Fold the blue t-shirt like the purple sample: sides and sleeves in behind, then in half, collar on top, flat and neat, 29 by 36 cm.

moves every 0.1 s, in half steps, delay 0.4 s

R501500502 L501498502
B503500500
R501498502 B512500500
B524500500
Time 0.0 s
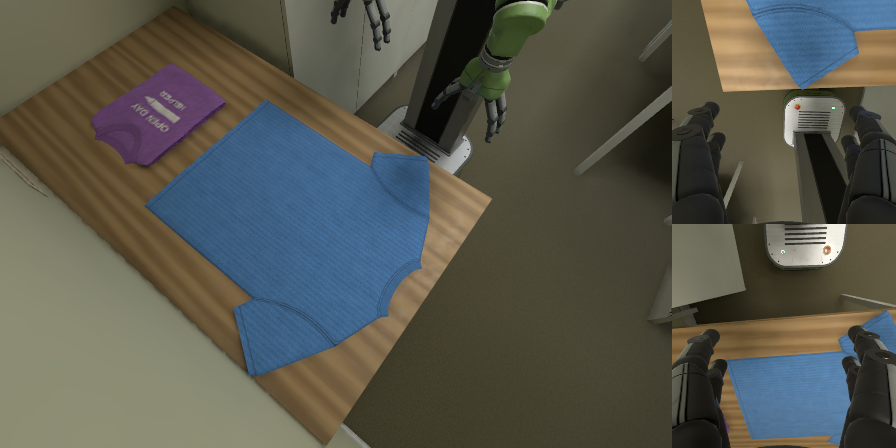C565 R514648454500600500575500434126t518426647i518574647m482574647r482426647e547613518 L575656389500600500425500566126t518574647i518426647m482426647r482574647e619614450

B536500500
B545500500
B552500500
B555500500
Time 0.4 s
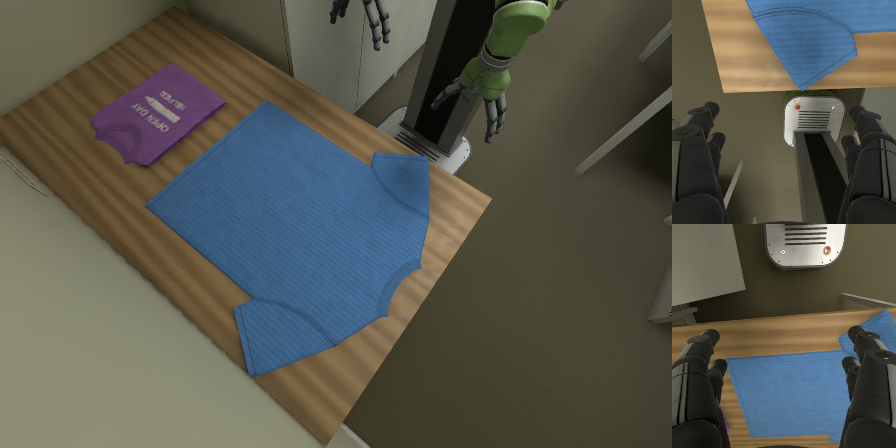C565 R512647452499600500575500434126t518426647i518574647m482574647r482426647e544613514 L573655387499600499425500566126t518574647i518426647m482426647r482574647e615614446

B556500500
B553500500
B548500500
B539500500
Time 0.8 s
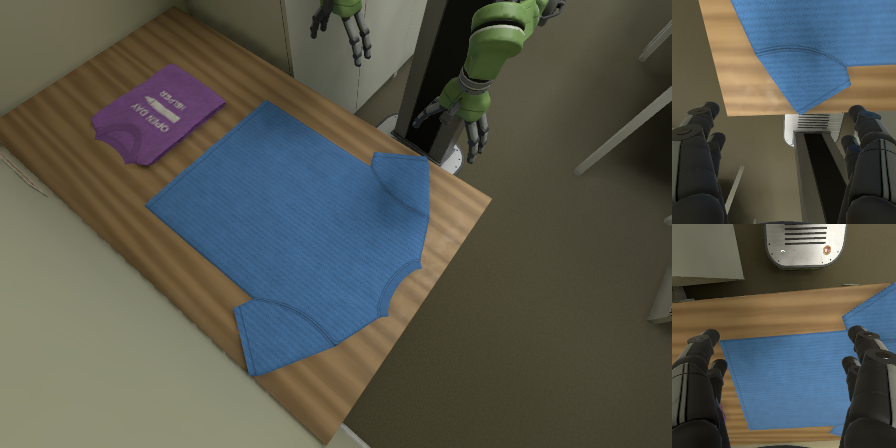C565 R497648435500600500575500434126t518426647i518574647m482574647r482426647e530613499 L558656370500600500425500566126t518574647i518426647m482426647r482574647e602614430

B530500499
B518500499
hold
hold
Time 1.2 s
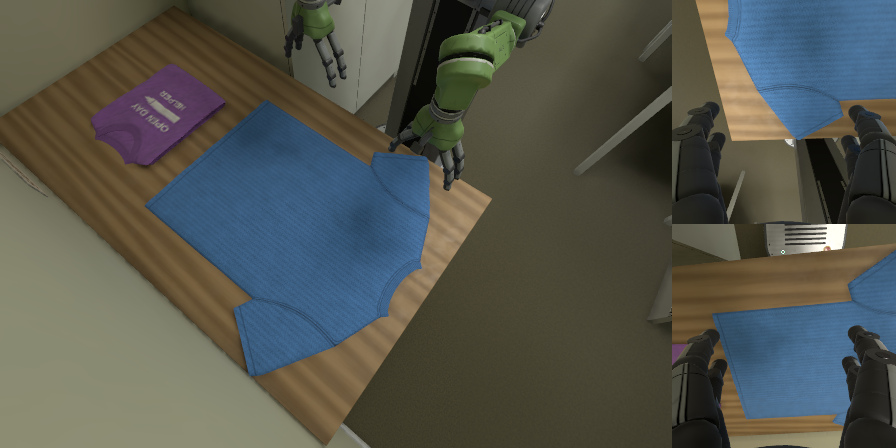C565 R483648419500600500575500434126t518426647i518574647m482574647r482426647e517613484 L544656354500600500425500566126t518574647i518426647m482426647r482574647e588614415

B500500500
hold
hold
hold
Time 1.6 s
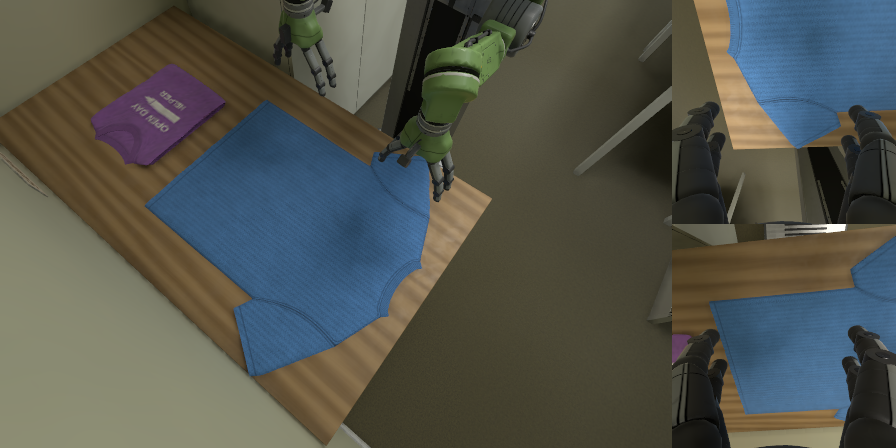C565 R480648416500600500575500434126t518426647i518574647m482574647r482426647e514613480 L541656351500600500425500566126t518574647i518426647m482426647r482574647e585614412

hold
hold
hold
hold
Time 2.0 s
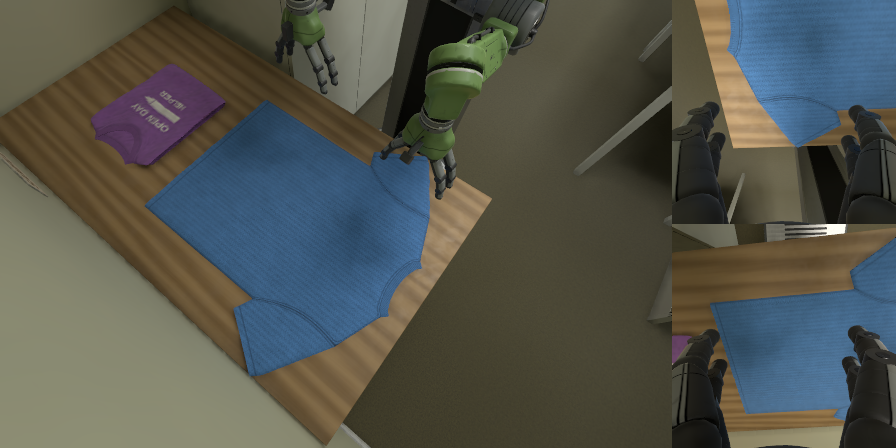C565 R480648417500600500575500434126t518426647i518574647m482574647r482426647e513613480 L542656352500600500425500566126t518574647i518426647m482426647r482574647e585614412

hold
hold
hold
hold
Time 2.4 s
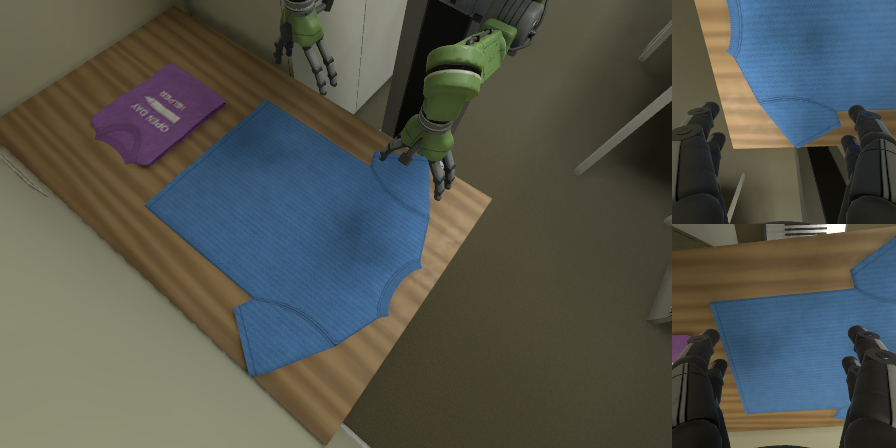C565 R480648416500600500575500434126t518426647i518574647m482574647r482426647e513613480 L542655352500600500425500566126t518574647i518426647m482426647r482574647e585614412

hold
hold
hold
hold
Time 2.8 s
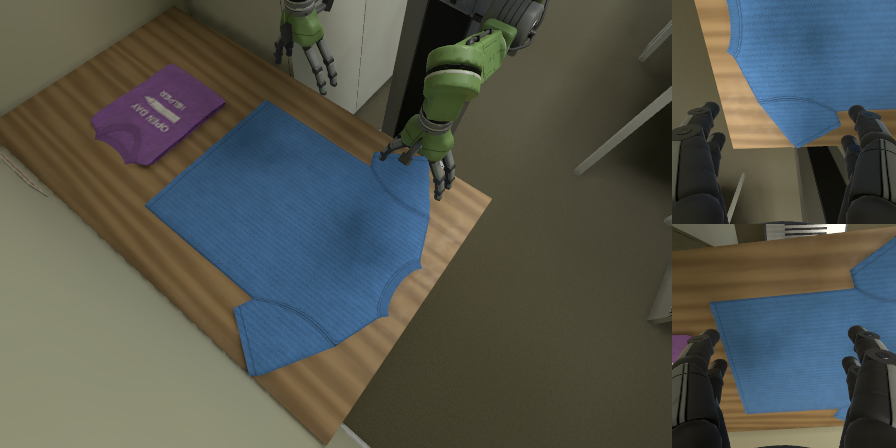C565 R480648416500600500575500434126t518426647i518574647m482574647r482426647e513613480 L541656351500600500425500566126t518574647i518426647m482426647r482574647e585614412

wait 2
R496506505t500501500i500499500m500499500r500501500 L503504508t500499500i500501500m500501500r500499500
R493512510t500507500i500494500m500494500r500506500 L506510513t500493500i500507500m500507500r500493500
R490518514t500512500i500488500m500488500r500512500 L508516519t500488500i500512500m500512500r500488500
R489520515t500511500i500489500m500489500r500511500e502508503 L508516519t500489500i500511500m500511500r500489500e510516515
R487524516500498500500t500509499i500489499m500489499r500511499e503502505 L509520520500498500500t500491500i500511500m500511500r500489500e512518516
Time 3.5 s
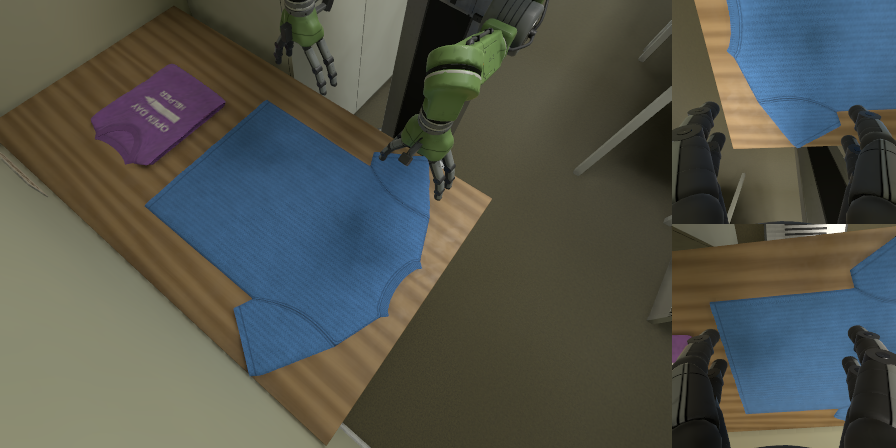C565 R480648416500600500575500434126t518426647i518574647m482574647r482426647e513613480 L541656351500600500425500566126t518574647i518426647m482426647r482574647e585614412

R485524518t500506500i500489500m500489500r500511500 L511520522t500494500i500511500m500511500r500489500
R484526519t500505500i500489500m500489500r500511500 L512522524t500495500i500511500m500511500r500489500
R484528519t500505500i500488500m500488500r500512500 L512522524t500495500i500511500m500511500r500489500
R482530520t500507500i500489500m500489500r500511500 L511526526500498500500t500493500i500511500m500511500r500489500
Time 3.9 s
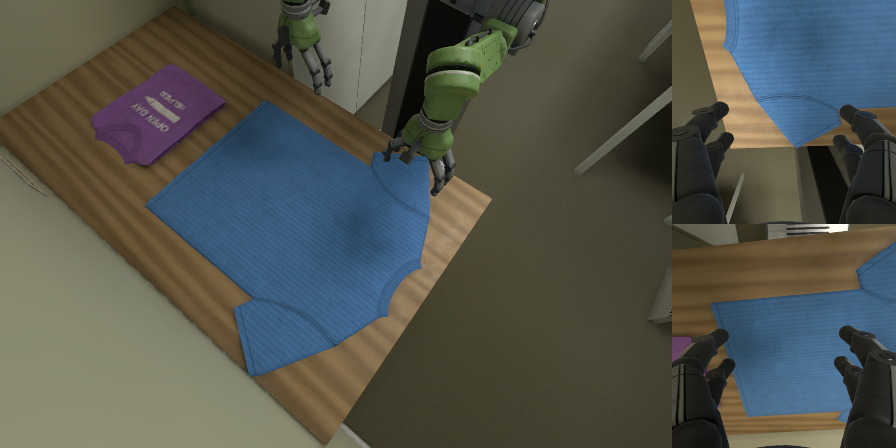C565 R478651418500600500575500434109t518437647i518563647m482563647r482437647e514615481 L543659354500600500425500566110t518563647i518437647m482437647r482563647e587616414

R479530519500498500500t500508500i500489500m500489500r500511500 L512526528t500492500i500511500m500511500r500489500
R481532521t500509500i500488500m500488500r500512500 L512528528t500492500i500512500m500512500r500488500
R479534522t500509500i500488500m500488500r500512500 L514528530t500492500i500512500m500512500r500488500
R479536522t500509500i500488500m500488500r500512500 L514530530500498500500t500491500i500512500m500512500r500488500
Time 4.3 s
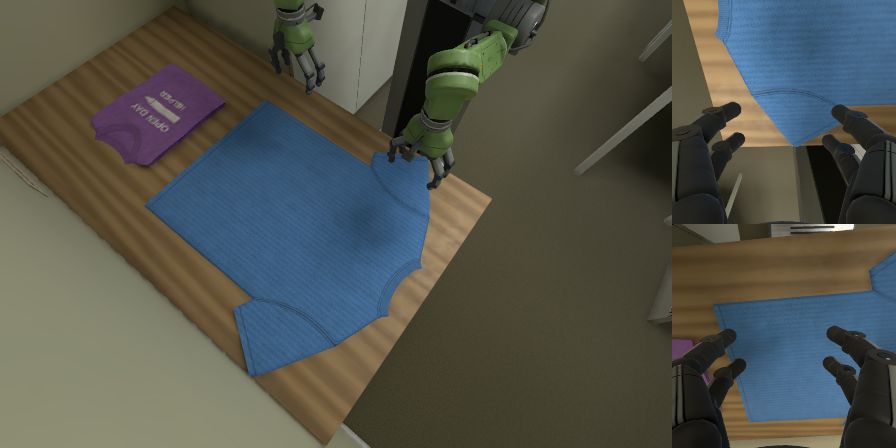C565 R474657422501600500575500434089t518445647i518550647m482550647r482450647e515618483 L545663359500600500425500566090t518556647i518450647m482450647r482550647e590619419

R479536522500498503500t500508500i500495500m500495500r500505500 L515530531t500491500i500505500m500505500r500495500
R477536523t500511500i500495500m500495500r500505500 L515530531t500490500i500505500m500505500r500495500
R476536525i500499500m500499500r500501500 L515532531t500488500
R478536525500498500500t500507499i500486497m500486497r500514497 L515532531500498500500t500493498i500513497m500513497r500487497
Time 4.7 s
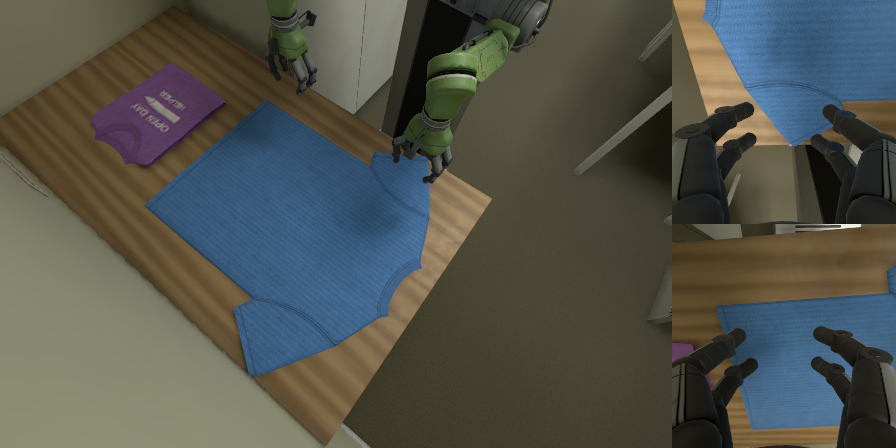C565 R469665426501600500576500435062t518457647i518534647m482534647r482466647e516623484 L547670365500600500424500565063t518544647i518465647m482465647r482535647e596621425

R477536523t500502500i500499500m500499500r500501500 L515532531t500498500i500502500m500502500r500498500
R477536523t500504499i500495499m500495499r500505499 L515530531t500497499i500503499m500503499r500497499
R500500500500500500500t500503500i500505501m500505501r500495501 L500500500t500498501i500495501m500495501r500505501
Rt500502500
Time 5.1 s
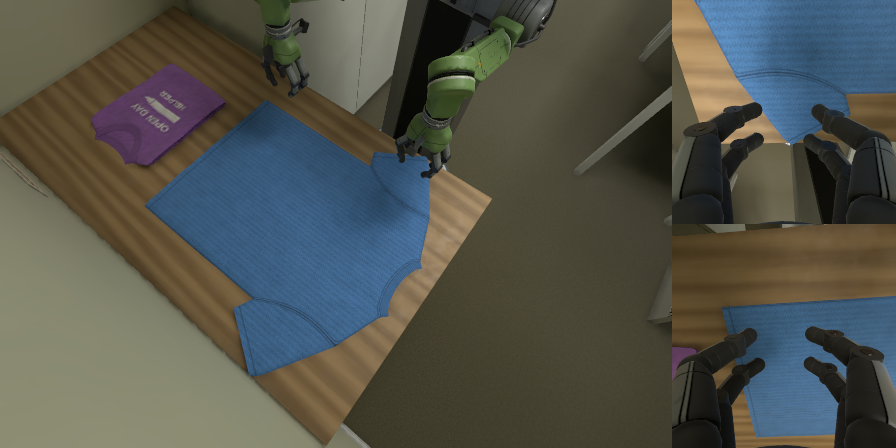C565 R464673431500600500577500436045t518468647i518529647m482529647r482471647e517626485 L550677372500600500423500564044t518531647i518471647m482471647r482529647e601623431

L496490491
hold
R501498502
hold
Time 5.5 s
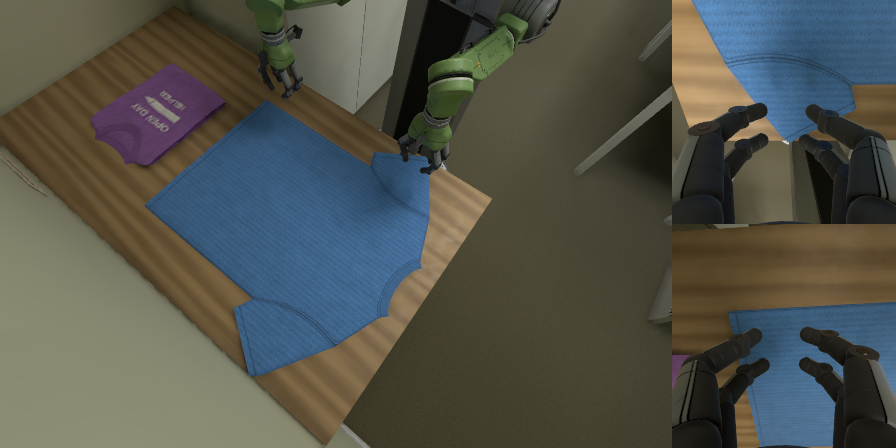C565 R462676433501600500577499436037t518472646i518525646m482525646r482475646e517627485 L551679374500600499423500564038t518528646i518474646m482474646r482526646e602623432

R500502503503500498500 L503502505502498499500
R496508505510498493500 L504506509503494498500
R491514509514498488500 L503512515505492497500e503506500
R490518510514498488500 L504516519506490498500e504510502
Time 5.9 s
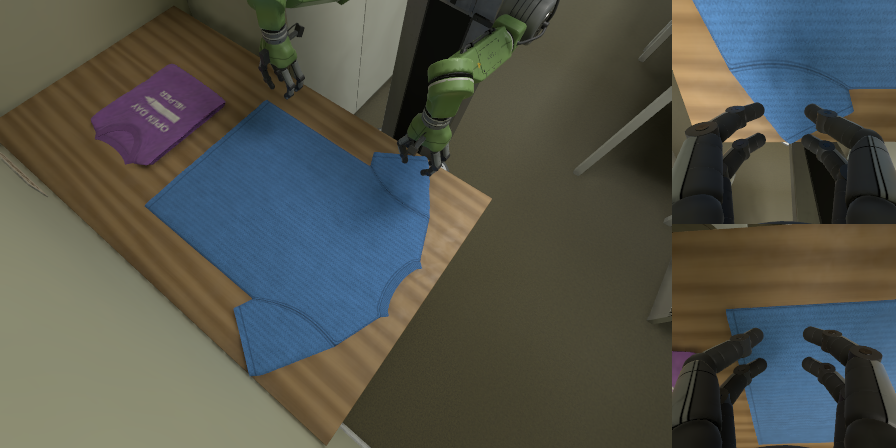C565 R462676433501600500577500436040t518472646i518528647m482528647r482472647e517627485 L551679374500600500423500564040t518528647i518472647m482472647r482528647e602623432

R489518513515500490500 L506518523508488497500e504512502
R490520514515500490500 L507518524509488496500e503510500
R489522515514498488500 L507518527509486496500e503508500
R487524516514498488500 L508520529511484495500e504504502
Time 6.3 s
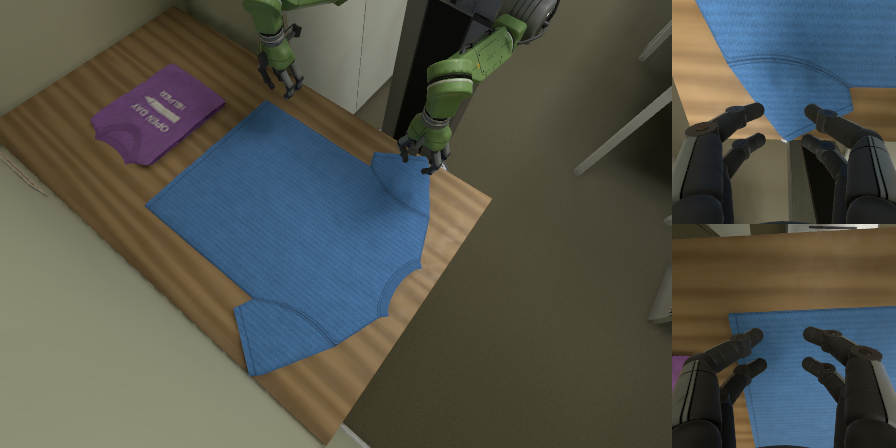C565 R461678435506600507578500437040t518472646i518528647m482528647r482472647e513626481 L552681377502600502420500560040t518528647i518472647m482472647r482528647e603624432

R487526516516498488500 L506522530511484495500
R485526518515498490500 L506524530511484495500
R487526519511498492500 L508524531511484495500
R487526519 L509524530511484495500
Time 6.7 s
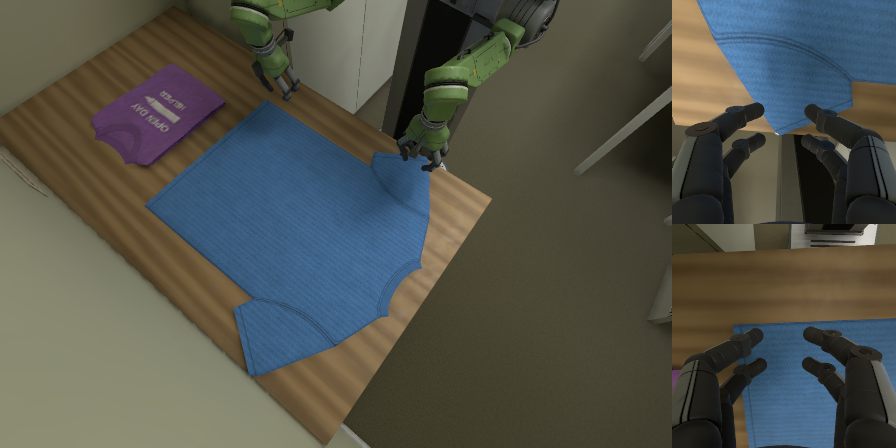C565 R459683438515597518578499438040t518472646i518528647m482528647r482472647e508624476 L553685382504600509415498552040t518528647i518472647m482472647r482528647e604625432

R489526520 L510524532511484495500
R489526520 L509524530511484495500
R488524518 L508522529509484496500
R490522517 L508520526509486496500
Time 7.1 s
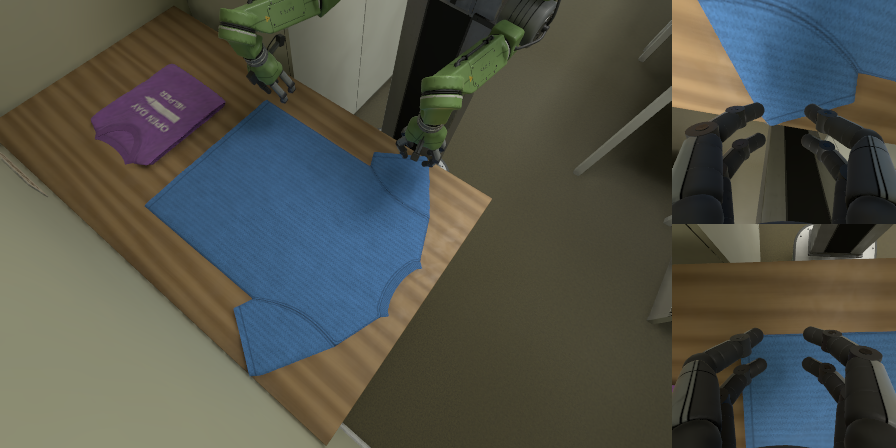C565 R456688441521594527579500439040t518472646i518528647m482528647r482472647e503624473 L554690388506598518409498542040t518528647i518472647m482472647r482528647e604625433

R490520517 L508518526509488496500
R490518514 L506518523508488497500
R492518513 L507516520508488497500
R495514511 L505512518506490498500
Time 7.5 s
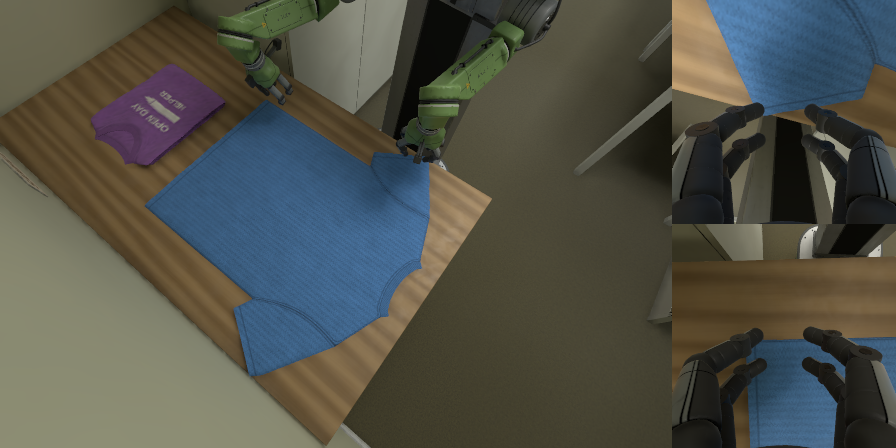C565 R453694445521594527579500439040t518472646i518528647m482528647r482472647e502627473 L556695395507596526405499531040t518528647i518472647m482472647r482528647e605625433

R497508507 L504508512504494499500
R498502504
hold
hold
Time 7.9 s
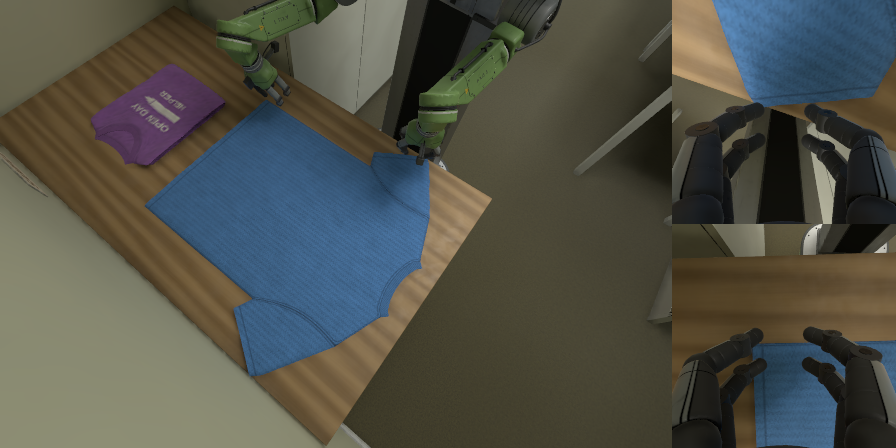C565 R452698448521594527579500439040t518472646i518528647m482528647r482472647e502629473 L557699399507594532403500522040t518528647i518472647m482472647r482528647e605624434

hold
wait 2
R503498500
hold
hold
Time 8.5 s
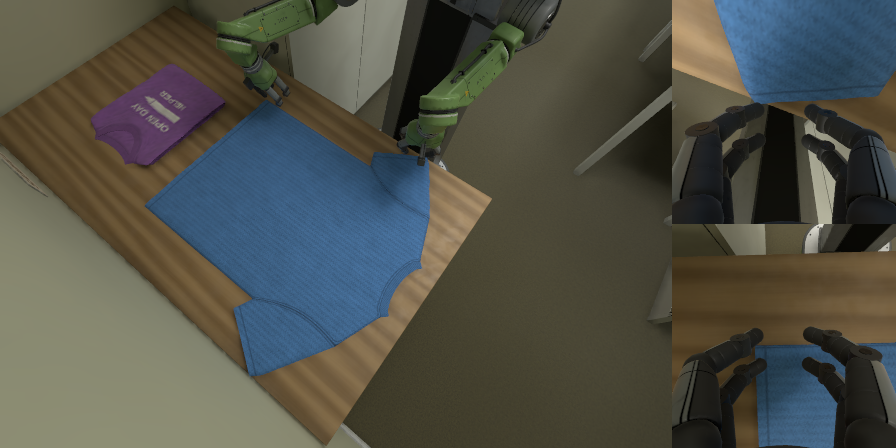C565 R451699449521594527579500439040t518472646i518528647m482528647r482472647e502629474 L557700400507594534402500521040t518528647i518472647m482472647r482528647e605625434

R501500502
R501506502 L500504500
R500510500 L500510500
R500514500 L500514500
R500518500 L500516500
R503520500 L502518499
R503520500 L502518499
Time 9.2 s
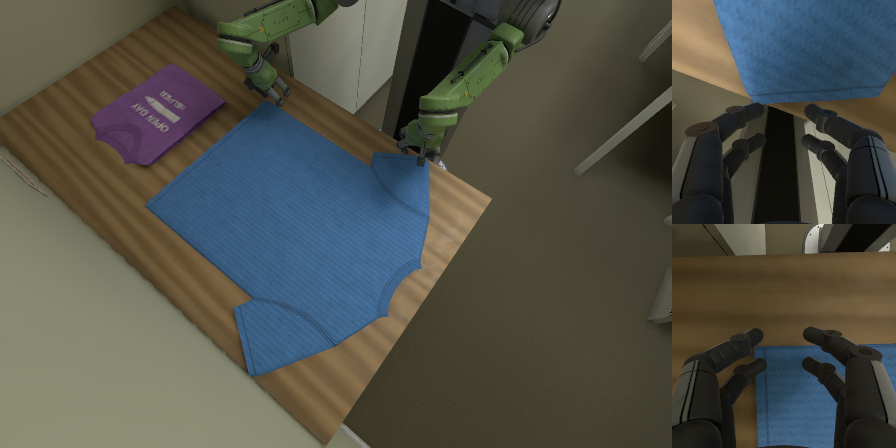C565 R451699449521594527579500439040t518472646i518528647m482528647r482472647e502629474 L557700400507594533402500521040t518528647i518472647m482472647r482528647e605625434

R501518502 L500516500
R500512500 L500512500
R501506502 L500506500
hold
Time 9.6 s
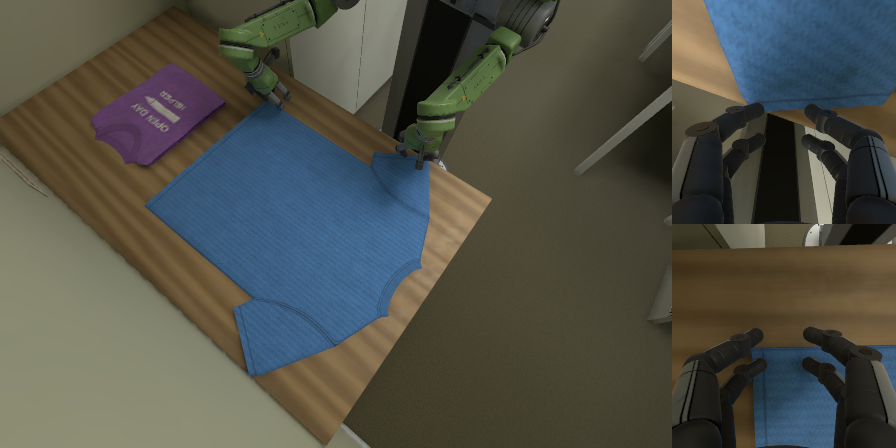C565 R451704449521594527579500439040t518472646i518528647m482528647r482472647e501631473 L557704400507594534402500521040t518528647i518472647m482472647r482528647e604626433

hold
hold
hold
R500500500
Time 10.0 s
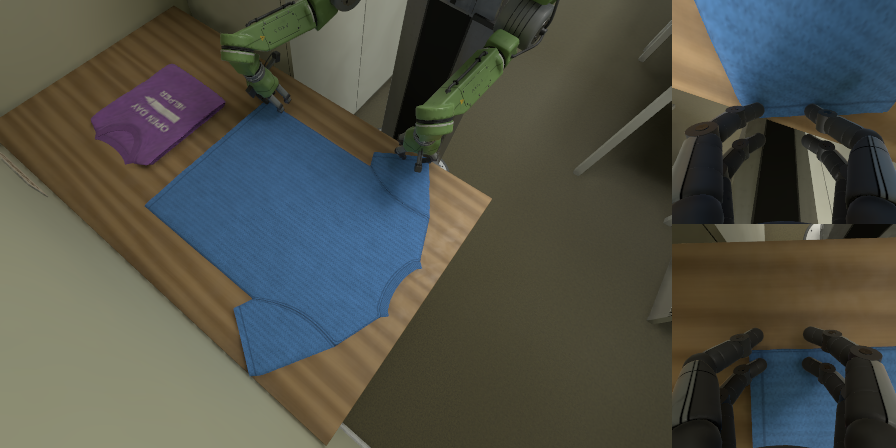C565 R451706449521594527579500439040t518472646i518528647m482528647r482472647e501632473 L557706400507594534402500521040t518528647i518472647m482472647r482528647e604627433

R500502500 L501502502
R500504500
R503506500 L502504499
R503506500 L502504499
R501504502 L501504502
R500504500
